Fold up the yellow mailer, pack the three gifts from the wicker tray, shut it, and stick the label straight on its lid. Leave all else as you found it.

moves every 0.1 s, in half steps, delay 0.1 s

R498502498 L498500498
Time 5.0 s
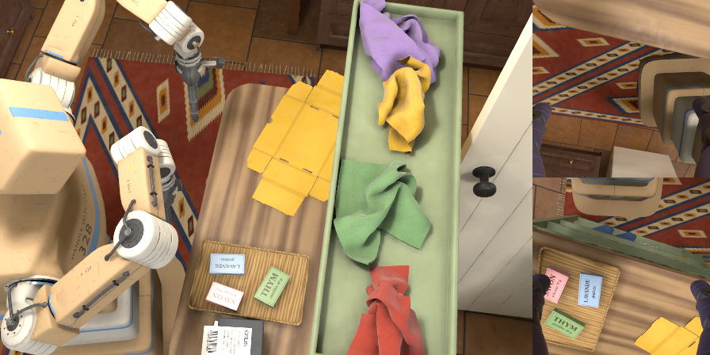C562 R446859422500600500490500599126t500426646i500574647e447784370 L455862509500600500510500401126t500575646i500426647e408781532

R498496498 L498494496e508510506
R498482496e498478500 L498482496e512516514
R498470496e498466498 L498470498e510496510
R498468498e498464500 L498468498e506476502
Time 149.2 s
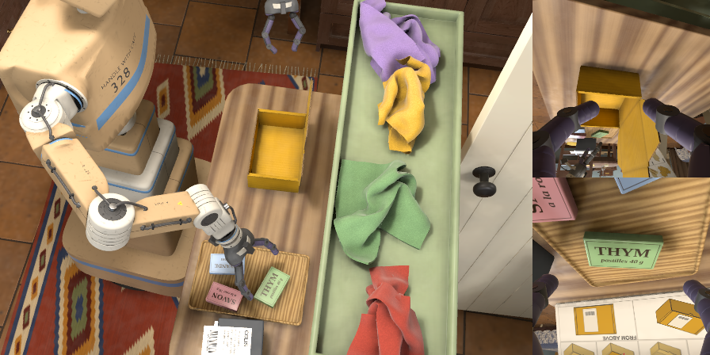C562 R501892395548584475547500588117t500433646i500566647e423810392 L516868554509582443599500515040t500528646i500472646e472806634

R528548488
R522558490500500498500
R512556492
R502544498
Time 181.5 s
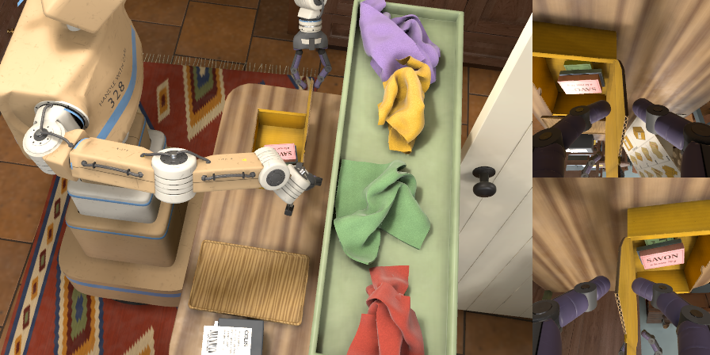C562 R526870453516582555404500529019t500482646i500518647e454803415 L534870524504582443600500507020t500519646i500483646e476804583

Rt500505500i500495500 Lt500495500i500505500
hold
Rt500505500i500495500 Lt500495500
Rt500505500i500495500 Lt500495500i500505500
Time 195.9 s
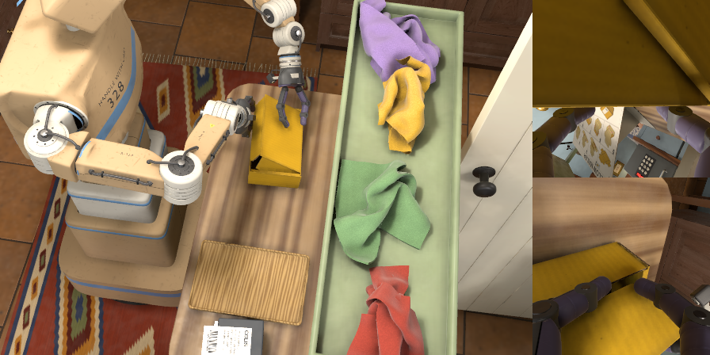C562 R493887508525580554508443581016t500484644i500516645e456817421 L522886504507557418568557546063t500542646i500462647e473830594

R502502500t500500501i500497500 L486516506504512486500
R500502500t500498501i500501501e500492500 L486518506504514484500
R496498498i500503501 L486518506502514482500
R492492498t500496500i500507502 L486518508504516482500
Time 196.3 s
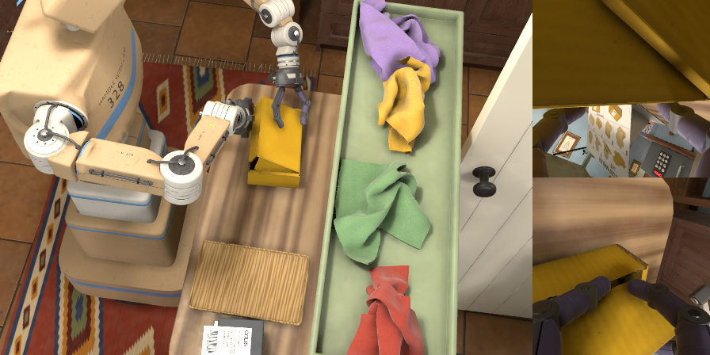C562 R492888508526580554508443581017t500480646i500514645e456817421 L521887504508556418579547540071t500544646i500456647e472830595

R482486498 L486520508506518480500t500499500
R476480498 L486522508506518478500t500497500i500505500
R456472501 L488518508504518474500i500505500
R444462503 L488524508506518472500t500498500i500507500
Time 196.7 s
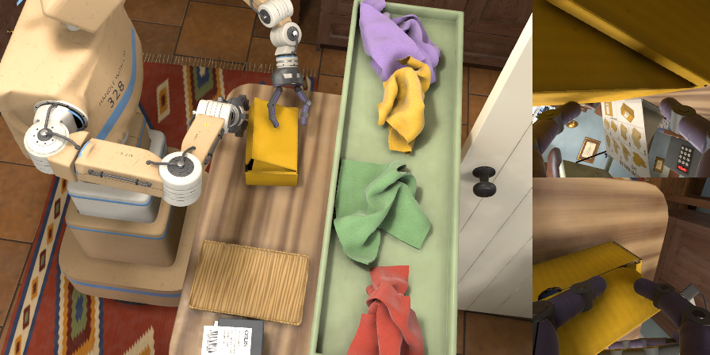C562 R486884508526580554508442581025t500478646i500520646e456815419 L519890506506557418589534530070t500543646i500456647e472830596

R444456503t500501500 L492514506504520468500
R450458503 L494512508504520470500i500505500
R466470503 L496512508504520470500
R480484502 L496512508504520472500
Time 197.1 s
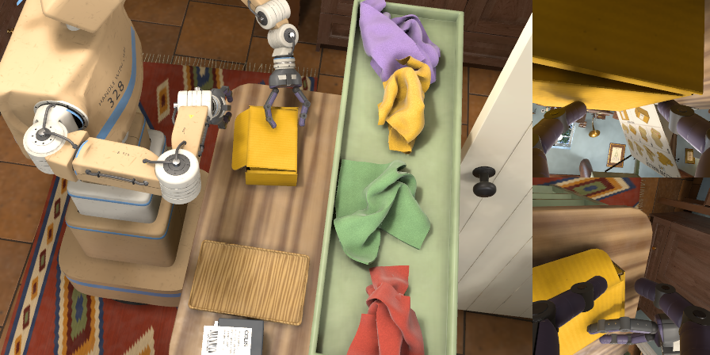C562 R476875509527580554508442581024t500479646i500520646e456809418 L518892507506557418598513517066t500542646i500460647e472830597

L496512508504512482500i500502500
R496500500 L498514508504504492500
L498516508504502496500i500501500
hold
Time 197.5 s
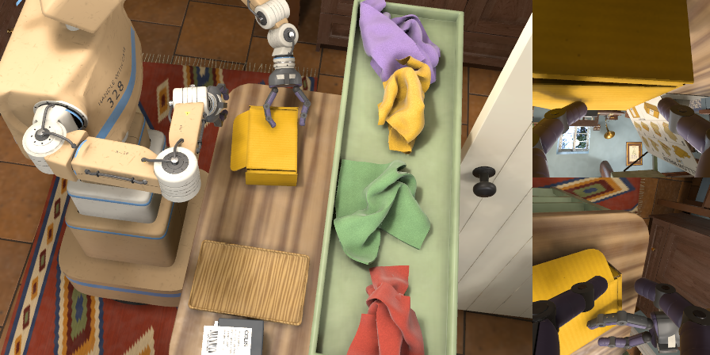C562 R475874509526580554508442581024t500479646i500520646e456808418 L518891507506556417599506511065t500542646i500460646e472830597

hold
R504534502500498500500e502512500 L494512510502490506500i500501501
R510566502500496500500e502538498 L490508514502480514500
R512578500500494500500 L490506512502484512500i500500501
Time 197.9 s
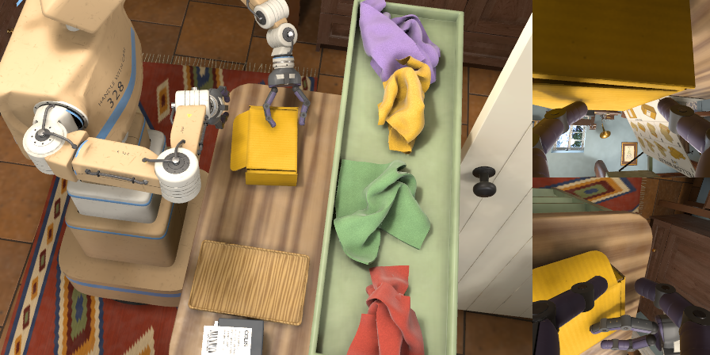C562 R476879509526580554507443582024t500479646i500520646e456809418 L518892508508556418598510516064t500542646i500461646e471830598

R510574498 L494504504502494506500i500499500
R510556498500498498500 Li500498500
R508536500 L498502500t500499500
R508524500 L498502500500500500500i500497500
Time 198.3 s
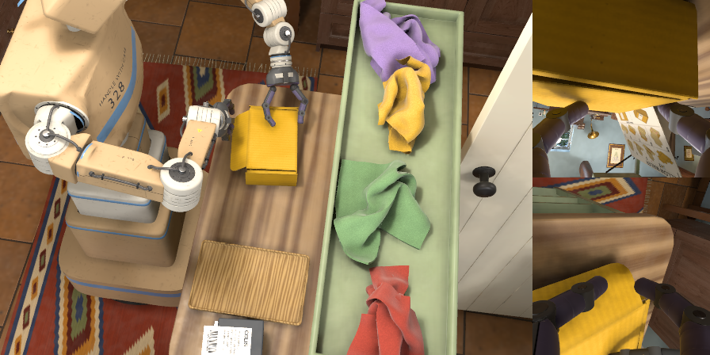C562 R479894509524580555505443582024t500479646i500520646e455821418 L517892509509557419597515521065t500542646i500461647e470831601

R506522500 L498500500500498502500i500497500
R508520498 L498500500500496504500i500497500
R510518498 L498500498500496504500
R512512500t500499501 L498500498500498504500i500499500
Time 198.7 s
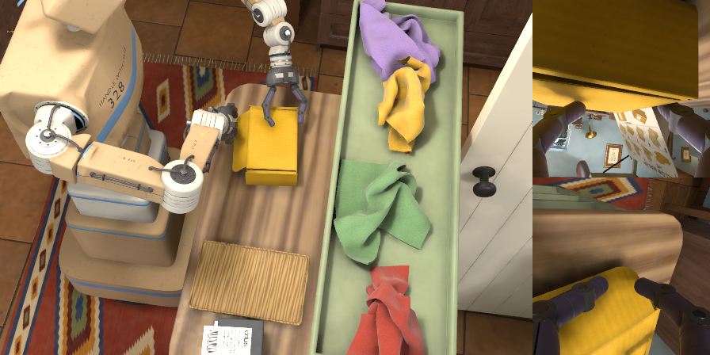C562 R482898509524580555505443582023t500480645i500520646e455824419 L517892508510558419596517523067t500542646i500458647e470831601

R510508500500500500500 L498498498500498504500i500501500
Rt500498501 Lt500498500i500501500
R502504500t500497501
hold
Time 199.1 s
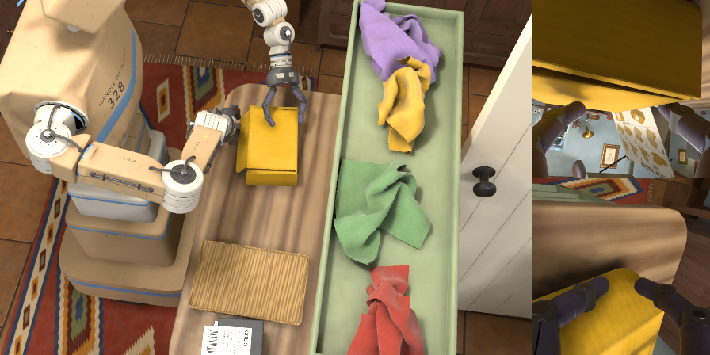C562 R483898509524580555505443582022t500481646i500520646e455825419 L518892508509558419595519524067t500543646i500459647e470831600

Rt500496501
R500500500 L498500500498498502500
R500490500t500495501 L500498498498492512500t500497500
R502478500 L502494494498486520500
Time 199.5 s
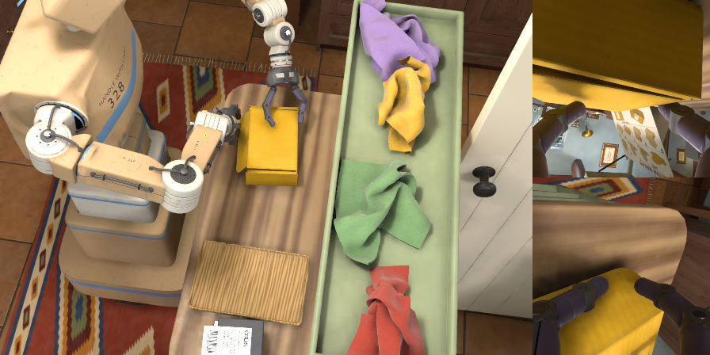C562 R483898509524580555505443582024t500480646i500520646e455825419 L518892508509557419594521526067t500542646i500459647e470831601

R506474500t500497501 L502492492498484522500
R508476500t500499501 L500494494496486522500
R510476500e502476500 L500496496496486522500
R512474500t500501500e502474502 L502494496498484522500
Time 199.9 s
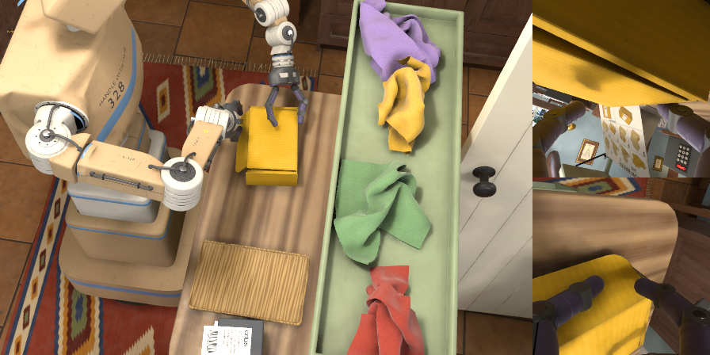C562 R485892509524580555505443582027t500476647i500520646e456821419 L519890507509557418586537535066t500541646i500459647e471831599

R512474500t500502499e502478502 L502494496498486520500
R512472500t500502499e502478500 L504494496498486520500
R514476498t500502499e502478502 L504496496498486518500
R518480498 L502496496498488516500
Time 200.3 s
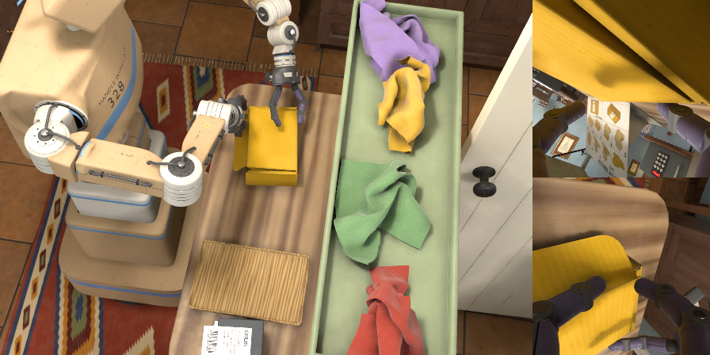C562 R489886509524580555505443582025t500478646i500520646e456815420 L520889506509558419573551544066t500541646i500459647e471831598

R520486500 L502496496498490514500
R518488500 L502498498498490512500t500499499
R514492500 L498500498498494508500
Lt500496499
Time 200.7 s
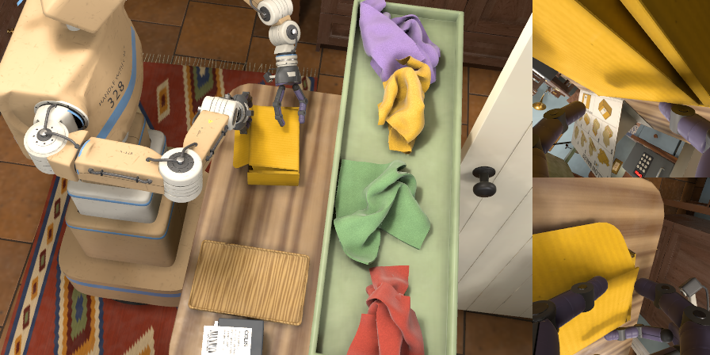C562 R492883509523580555505443582024t500479645i500520646e456813421 L521887506510557418566558548069t500545646i500459647e471832597

R504502498500502498500 Lt500494500
Rt500499501
Lt500493500
R498504500 Lt500492500
R470504500
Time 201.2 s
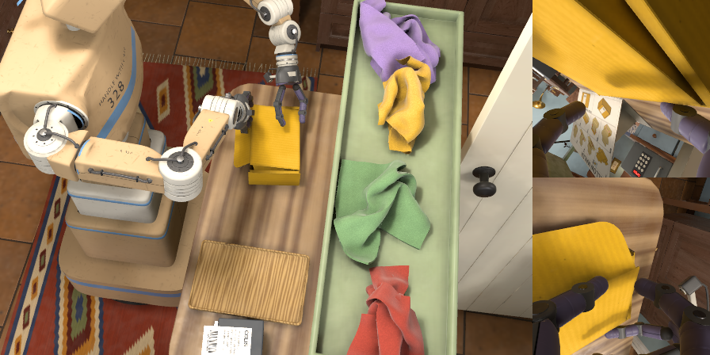C562 R492883509524580555506443582024t500480646i500520646e456813421 L521887506510557418566558548069t500544646i500459647e471832597

R438506503 Lt500492500
R424522503 Lt500495500
R432540503 Lt500499500
R454562501e496540498 Lt500501500
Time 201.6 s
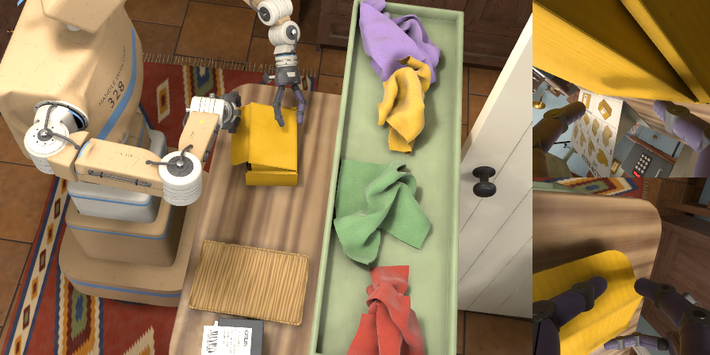C562 R482884509525580554505443582025t500479646i500520646e456815419 L521888506509557418565558548062t500537646i500459647e471832597

R480570500e496542500 Lt500502500
R492548500 Lt500503500
hold
R496502498 Lt500503500
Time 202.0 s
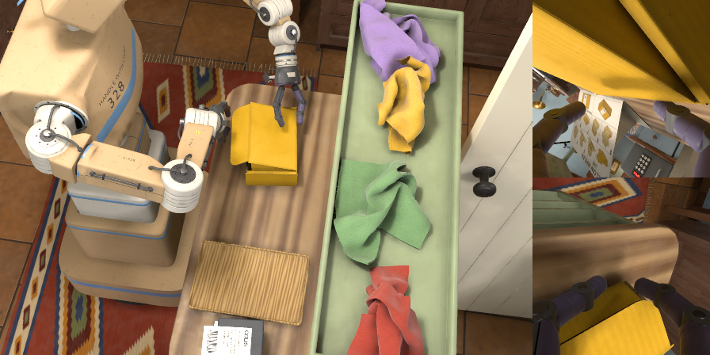C562 R476897510525580554505443582025t500479646i500520646e455824419 L521888506509557418565558548064t500539646i500459647e471832597

hold
R498498498
R496478498500498500500 L492500500
R494460496 L488500500500498502500
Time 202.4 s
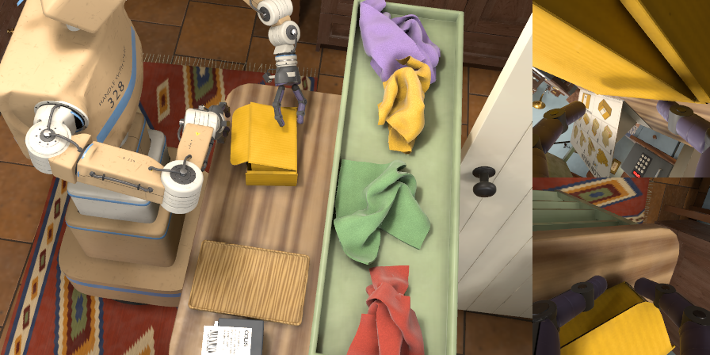C562 R476896509524580555505443582025t500479646i500520646e455822418 L521888506509557418565558548066t500541646i500459647e471832598

R502468496 L490500500500496502500
R512486498 L494500498500496502500
R522492500 L498500498500498504500
R528492500 L498500498500498504500
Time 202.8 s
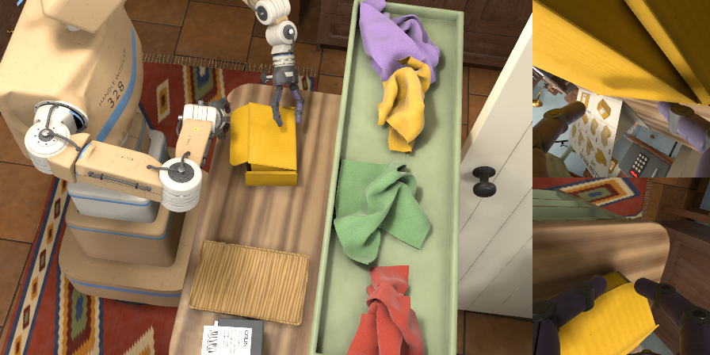C562 R477890509524580555505443582025t500479646i500520646e456819418 L519888506510557419563560550067t500542646i500459647e471832598

R532492500 L498500500500498504500t500499500
R534492497 L498502500
R534494497t500501499
R536494499
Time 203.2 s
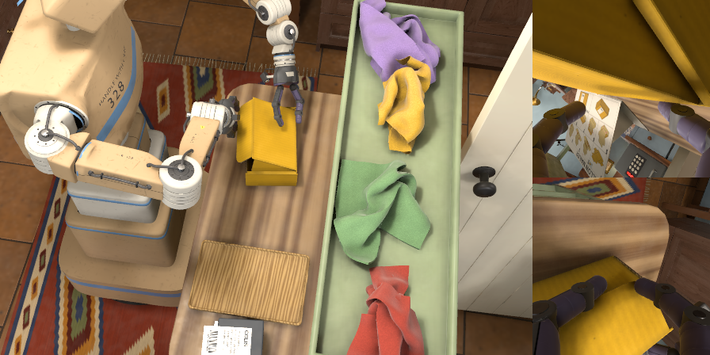C562 R484888508524580555505443582025t500479646i500520646e456817419 L520887506510557419561561550067t500542646i500459647e471832598

R536494499e502490508 Lt500498500
R534496497i500501500e502490508
R520500498e502494508
Re502496506
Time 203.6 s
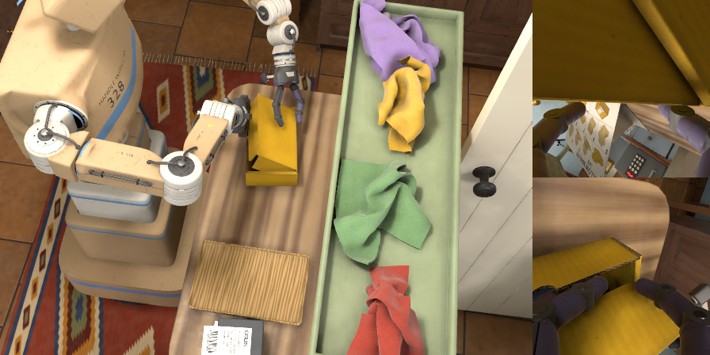C562 R492887508524580555504443582025t500480645i500521647e456816420 L520887506510557419561561550067t500542646i500459647e471832598

R500500500 Lt500497500
Rt500499501
R500502498 L496500500500500500500
R500504498500500500500i500500501 L492504502502504492500
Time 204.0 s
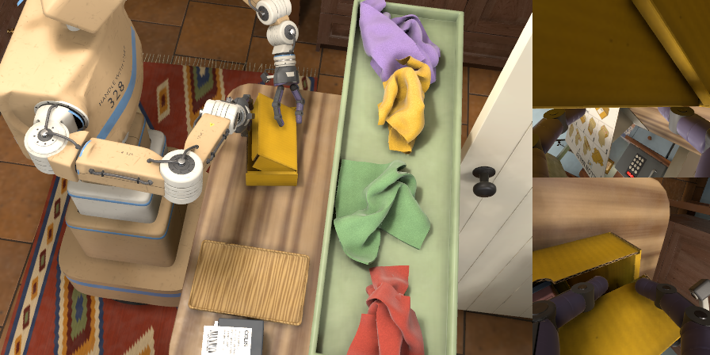C562 R492886509524580555504443582025t500479646i500521646e456816421 L520887506510557419562561550067t500542646i500459647e471832598

R498506498500498500500 L488506502502510482500
R496506498 L488506504502514480500
R496506498 L488508504504514480500
R494504498 L488512504504514480500
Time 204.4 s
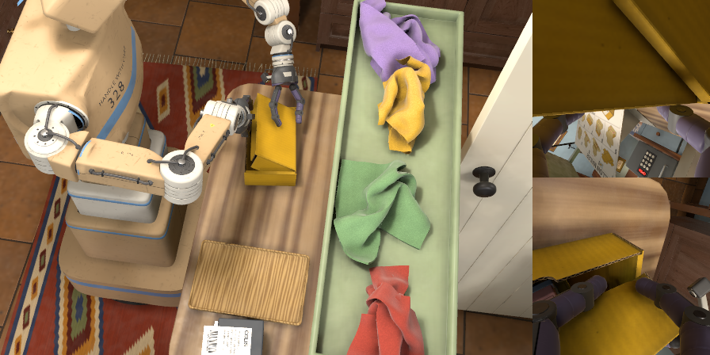C562 R492887508523580555503443582026t500478647i500521647e456816420 L519888506511557418572552546065t500540646i500459647e470832600

R492502498t500502499 L488514506504516480500t500501500
R490498498 L486516506506518478500t500502500
R486496498 L488514506506518476500
R478494498t500502499i500500499 L490514506506518476500
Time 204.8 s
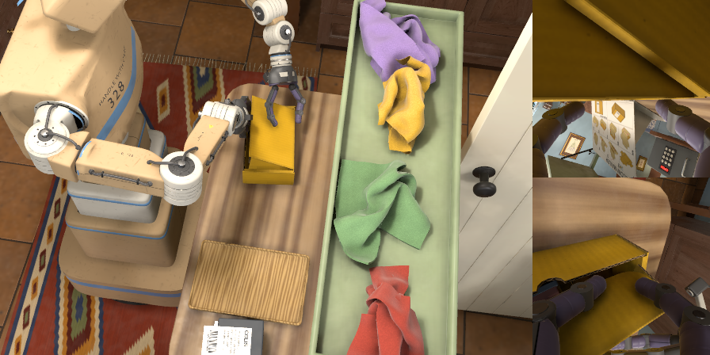C562 R490887508523580555504443582026t500478646i500521647e456816420 L517889507511557418584539538066t500541646i500459647e470832601

R468488500 L490516508506518474500i500501500
R454474501 L492516508504520472500
R442462501t500500501 L492514508504520470500
R442456499 L492512508506520470500e502490502
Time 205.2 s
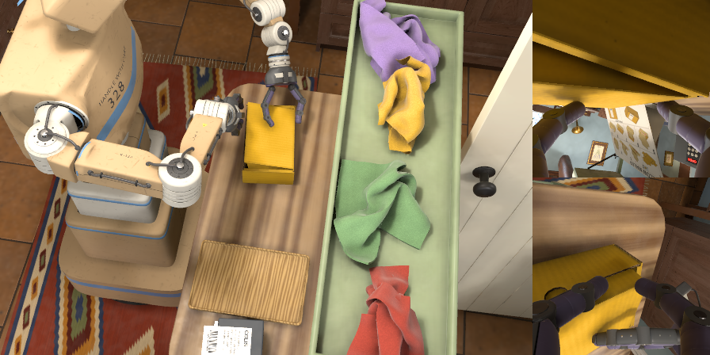C562 R482883508524580555504443582024t500480645i500520646e456813417 L516891508510557418594521527067t500541646i500459647e469832602

R450458501t500499500 L494514508506520472500e504488498
R466472501 L498510506504514482500i500501500
R480486500 L498506502502506492500
R490494500 L498506502
